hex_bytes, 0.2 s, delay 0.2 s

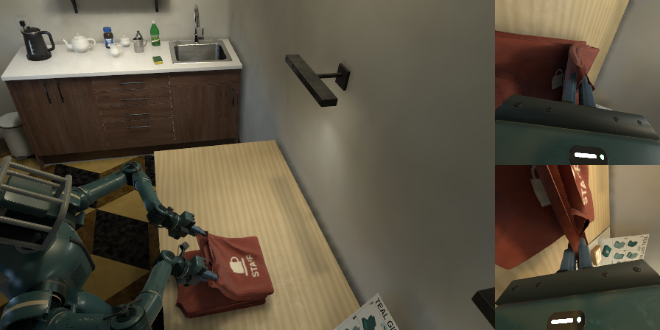R -68 1125 745, 73 66 17, 64 -75 16, 7. L -133 1121 945, 72 67 16, 65 -74 16, 7. Base. Camera 1318, 3 62 78, 100 -5 0

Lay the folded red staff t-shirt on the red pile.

7FD7518168197F57F2F6A80373982580B801807F59800800800
